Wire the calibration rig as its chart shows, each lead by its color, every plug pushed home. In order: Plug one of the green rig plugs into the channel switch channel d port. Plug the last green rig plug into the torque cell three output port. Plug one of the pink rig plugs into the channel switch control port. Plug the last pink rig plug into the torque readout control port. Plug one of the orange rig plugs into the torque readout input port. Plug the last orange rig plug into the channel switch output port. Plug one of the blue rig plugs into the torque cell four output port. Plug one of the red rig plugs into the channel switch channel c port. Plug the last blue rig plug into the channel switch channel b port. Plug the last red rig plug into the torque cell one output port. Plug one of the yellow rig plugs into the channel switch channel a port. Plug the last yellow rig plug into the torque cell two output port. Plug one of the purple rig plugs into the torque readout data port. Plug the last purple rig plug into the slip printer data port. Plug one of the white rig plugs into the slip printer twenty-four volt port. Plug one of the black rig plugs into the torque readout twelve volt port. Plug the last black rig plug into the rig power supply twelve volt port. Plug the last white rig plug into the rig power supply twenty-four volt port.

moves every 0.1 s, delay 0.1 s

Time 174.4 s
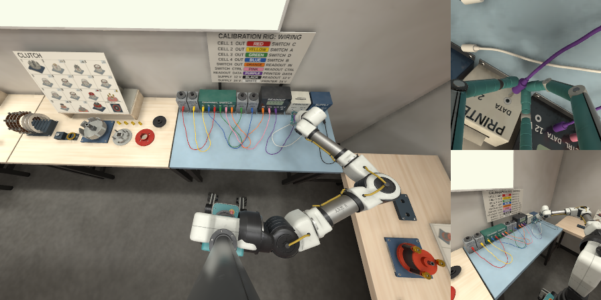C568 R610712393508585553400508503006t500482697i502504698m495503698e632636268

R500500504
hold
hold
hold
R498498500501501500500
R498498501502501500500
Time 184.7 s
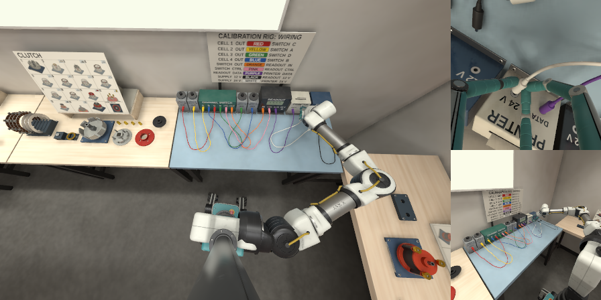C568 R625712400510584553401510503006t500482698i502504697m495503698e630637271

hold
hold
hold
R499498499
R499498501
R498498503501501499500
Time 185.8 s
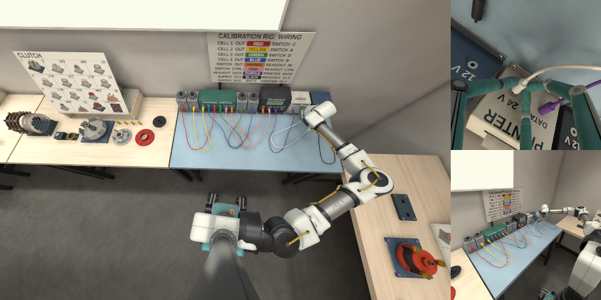C568 R625713402508584554401511499006t500482698i502504697m495503698e630638272

R499498506t500524491i471481483m531482482
R498498507t500527490i467479480m535480479
R498498508t500531487i463476476m538477475e494497511
R498498509t500532487i462475475m540476474
R498497510
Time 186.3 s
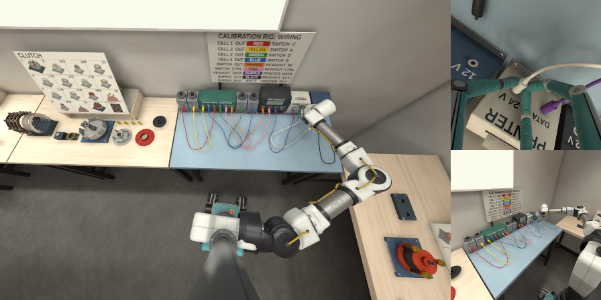C568 R625713404508584553401511499005t500483697i503504697m496503698e628637275

R498497511i461475474
R497497511t500532487
R497498509
hold
hold
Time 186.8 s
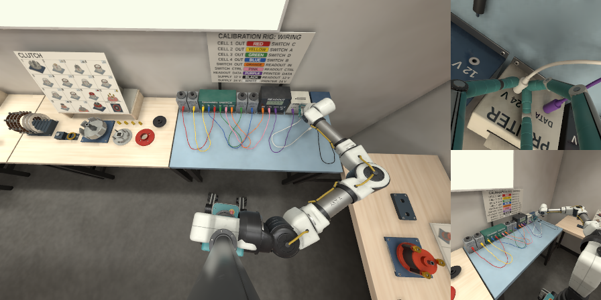C568 R625713407509584553401511500005t500483697i504504698m497503697e627637277

hold
R497497500
R497497494
R497497493
hold
hold
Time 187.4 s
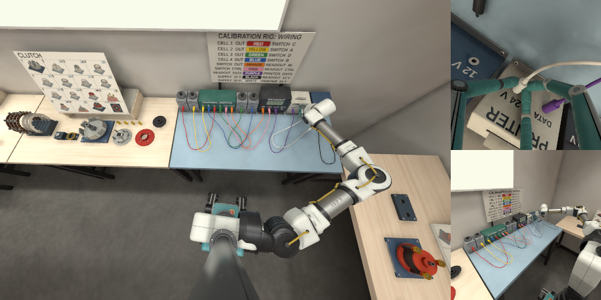C568 R625713405509584554401511499005t500482697i503504698m496503698e628637274

Rt500533486
R497497497
hold
R498497500
R498498504
R498498507
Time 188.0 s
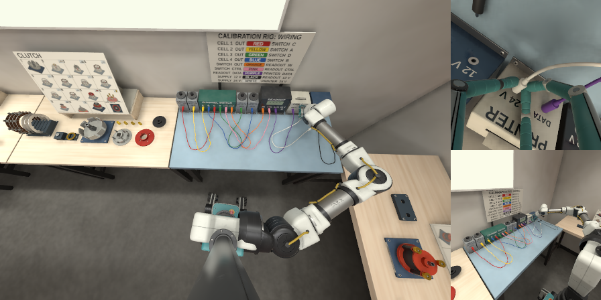C568 R624713404508584554401511499005t500482697i502504697m496503698e628637274

Rt500529488i465477477m536479476
R498498504t500531488i463476476m537478476
R498498500t500532487i461475474m539476474
R497498499
R497498499
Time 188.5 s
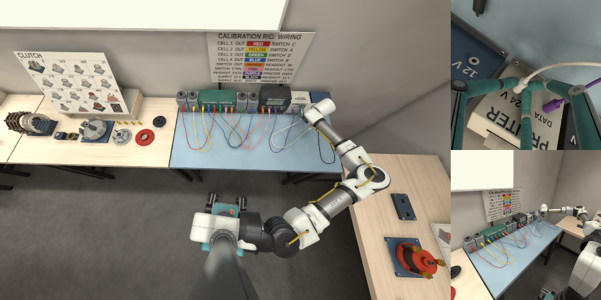C568 R625713405509584554401511499005t500482697i503504698m497503698e627637276

hold
hold
Rt500502498i493494497m507495497
Rt500487500i505501502m496502502
R498497500t500487500
Rt500486500
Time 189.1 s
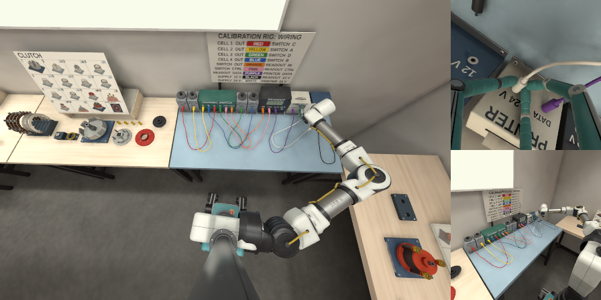C568 R624713405508584554401511499009t500478697i505503698m495502698e628637275

Rt500491501
Rt500498501m498501500
Rt500502501
Rt500504500m499500500
Rt500502500
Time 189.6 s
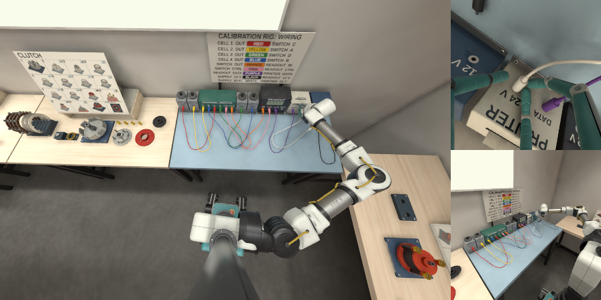C568 R625712405508584554401511499022t500465698i507504700m493505699e628637275

Rm498500501
Rm498499501
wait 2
R500489494m499499500
R504480488
R514472479500501501500m500500499
R526473472500502503500m501501499
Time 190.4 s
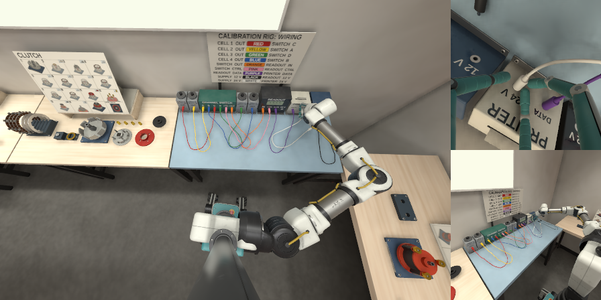C568 R625710404508584554401511499022t500467698i508505700m491503700e629636273

R540481467499502504500t500499501i499499500m501501500
R549490465499502505500t500498501e514502468
R552500466499502505500e512503471
R548507469499502505500e510506475
R537513476499502505500e506509484
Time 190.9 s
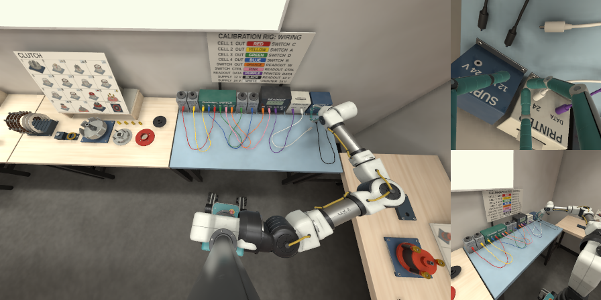C568 R640705393505584553400506501022t500466699i507504700m492504700e634637261

R526516484500502504500t500499501e504508490
R514512491i501500500e502506497
R505506494500501501500t500499500
hold
hold
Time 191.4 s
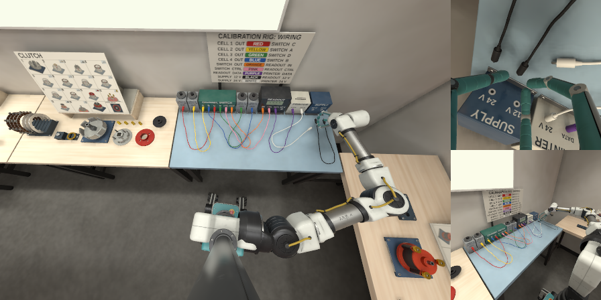C568 R650709386502585553400500504023t500464700i508504700m492504700e636639256

hold
hold
hold
R499506505500497500500
R499513510500495500500
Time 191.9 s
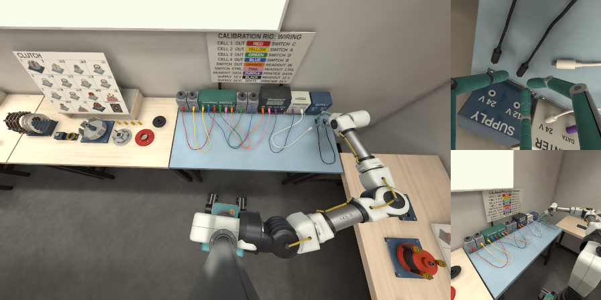C568 R650709386502585553400500504023t500464699i508504700m492504700e636638256

R499520512500492500500
R500524511500492500500
R500523506500494500500
R499521502
R498517500
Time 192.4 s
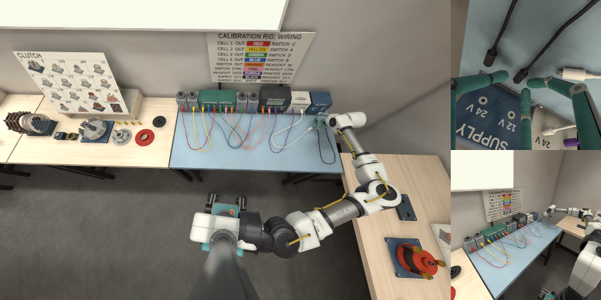C568 R650718390497585553400500495023t500464699i508504700m492504700e634640261

R499512499
R499507499
Ri502501501
Ri505502502
Ri509503504
Rt500500501i512504505
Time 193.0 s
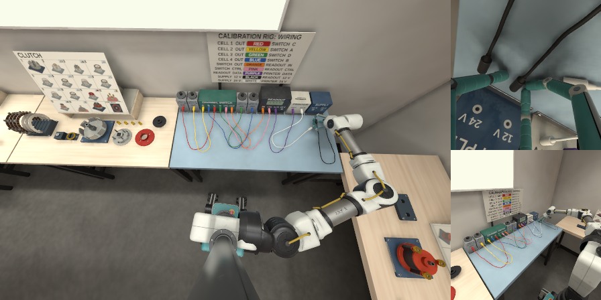C568 R651722391497585553400500494021t500464699i504503698m492504700e635642263

Ri515504506
R498502498t500505500i503501501
Rt500511500
Rt500513500
Rt500513500
Rt500514499
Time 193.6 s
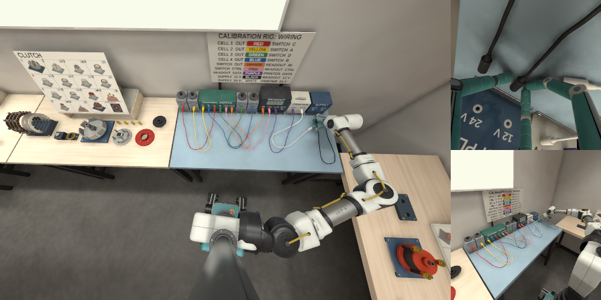C568 R651722391497585553400500494015t500473700i505504698m492504700e635642263

Rt500514499
Rt500512495i487491494m516491492
Rt500523490i471480484m532480482
Rt500529486i464475476m538476476
Rt500531486i463475476m539477476
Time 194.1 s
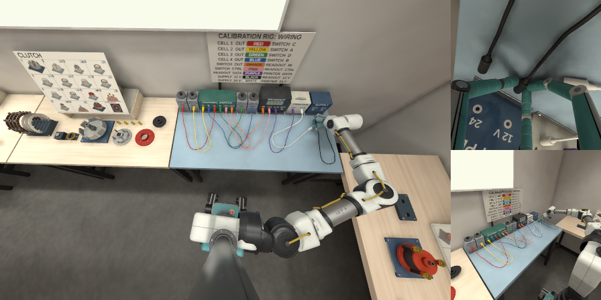C568 R651722391497585553400500494007t500482699i503504698m495504698e635642262

R498496498t500533486i462476475m541476474
R497486498t500533486i462475474m541476473
R491474499500500500500e500492499
R482460501500500499500t500526490i470479481m534480480e499485498
R468456503500501498500t500522492i474482485m530482484
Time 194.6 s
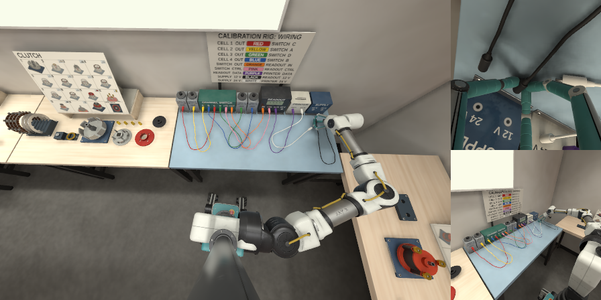C568 R650719390497585553400500494006t500483698i502504697m495503698e634641261

R453458506500501497500
R441467507500501497500
R433476509500501497500m530482483
R429486509e493490515
R426492510500501498500
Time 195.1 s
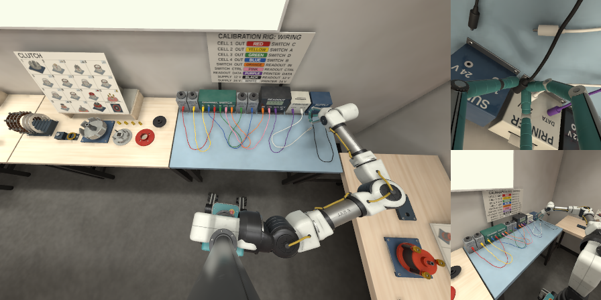C568 R633706393500585553400503495006t500483698i502504698m495503698e634636262

R425499510500500498500
R425504511500500497500
R430509512e484497531
R437514512501501498500e483500532
R450518511501501498500e484502529
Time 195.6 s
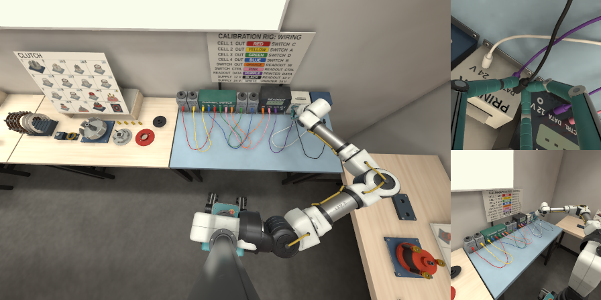C568 R605705397504585553400507496006t500483698i502504698m495503698e629633272

R465521509501501497500e487505523
R480519507
hold
hold
R498499499
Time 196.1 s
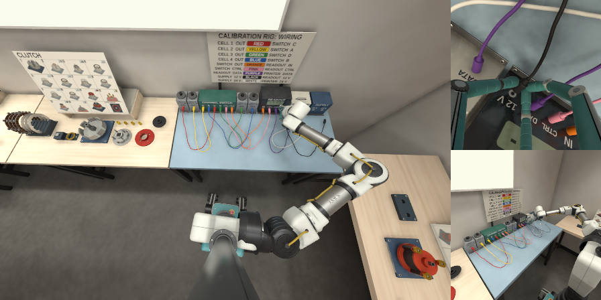C568 R592712400507585553401510497006t500483698i502504698m495503698e624634280

hold
R498499499
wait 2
R499498500501501500500
R499498502501503500500
R499498504502504499500
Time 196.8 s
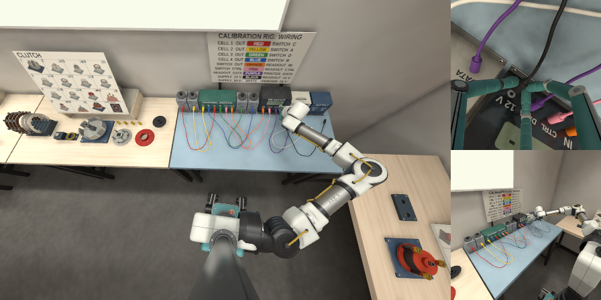C568 R591713401507584553401510497006t500483698i502504698m495503698e624634280

R498498506
R498498506501502499500
R499498506
R499498506
R499498506
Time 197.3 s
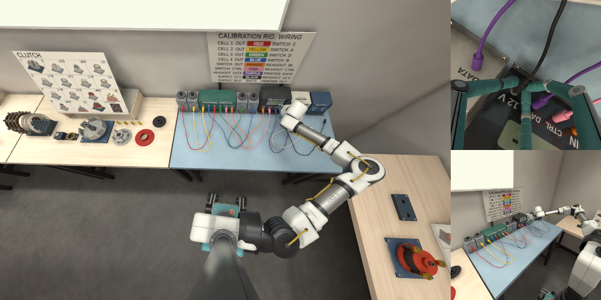C568 R591712403510583554401511501006t500483698i502504698m495503698e623634282

R499498507t500524491i471480483m532481482
R499498507t500528489i467478479m535479478
R498497508t500531487i463476475m539476475
R498497509t500533486i461475474m540475473
R498497511
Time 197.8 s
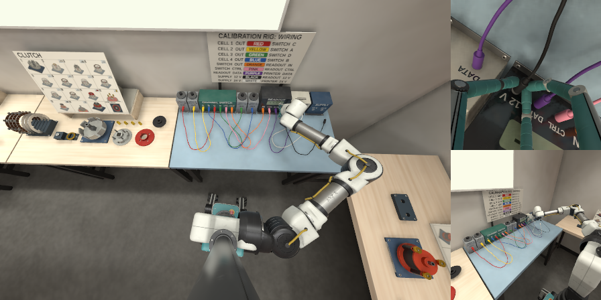C568 R592713405510584554401511502006t500483698i503504698m496504698e622634284

R499497512
hold
R498497508
hold
hold
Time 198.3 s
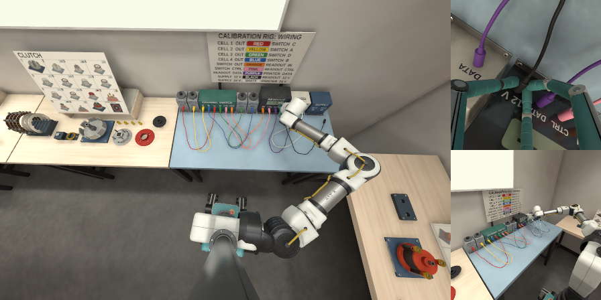C568 R592712407510584553401511502005t500483697i504504698m497504698e621634286

hold
R497497500
R497497494m538476474
R497497493
hold
R497497495
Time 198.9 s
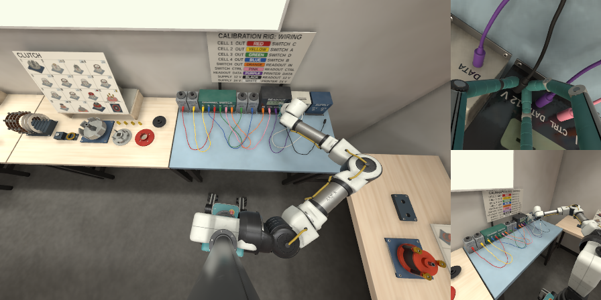C568 R591712405510583554401511502005t500483698i503504698m497503698e621634284

Rm540476473
hold
hold
R498497502
R498497507
R498497507
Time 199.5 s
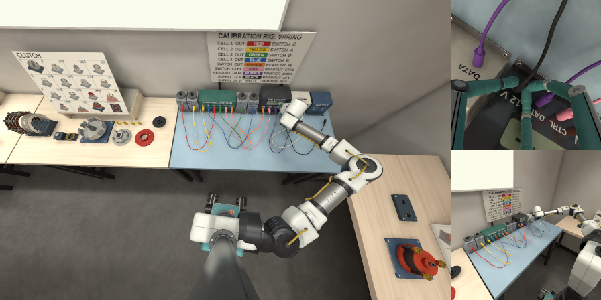C568 R591712405510583554401511502005t500483698i503504698m497503698e622634283

hold
R498498503
R498498500i460475473
R498498499
hold
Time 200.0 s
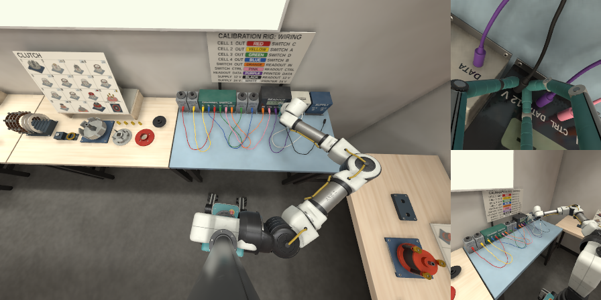C568 R592712406510584554401511502005t500483698i503504698m497503698e621634285

hold
hold
Rt500486500i504501501m496501501
Rt500487500
Rt500487500i504501501
Rt500488500m496502501
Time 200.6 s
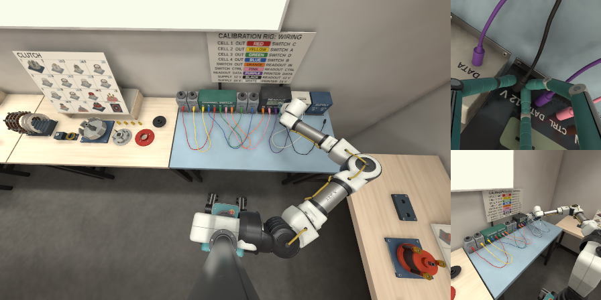C568 R591712406510583554401511502013t500474697i506504699m495503699e621635284

Rt500497500m493503502
Rt500502500m491504503
Rt500505501m489504504
Rm488504504
Rm488503503
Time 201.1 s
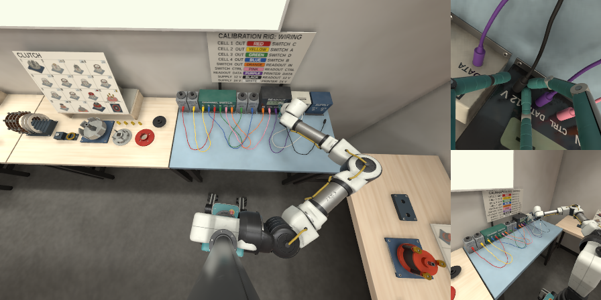C568 R591712406510583554401511501020t500468698i508504699m493505700e622635284

Rm489502502
Rm490501500
Rm491500499
Rm492500499
Rm493500500
R500493499m493500502
R504484495m493500504e503493494
R515477491500502501500m494500504e507489487
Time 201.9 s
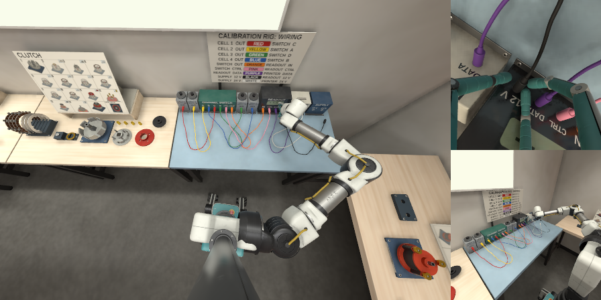C568 R592712406510583554401511501020t500469698i508504699m492504698e622635284

R529474487500504501500m497499504
R544479484499506502500i498496500m502499501
R555485484499507502500t500499500i499497500m505500498
R561489484500507502500t500497501i500499500
R563492486500507502500t500496501i500501500m503501498
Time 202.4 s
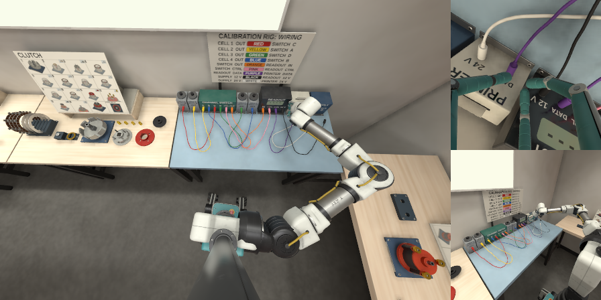C568 R606705401511584554401509507020t500469698i507503699m491504701e627632276

R564495486500508502500
R565497487500508502500i500501500e510503482
R565500488500508502500t500499500e508504484
R566500488500508502500e506502487
R565502488500508502500
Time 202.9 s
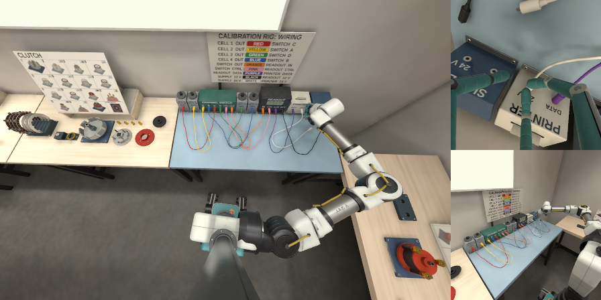C568 R632703397514584552402505517022t500465699i507504699m493505700e632634267

R565505488500508502500
R562508488500507502500
R557511490500507502500
R547514491500507502500
R534517493500508502500
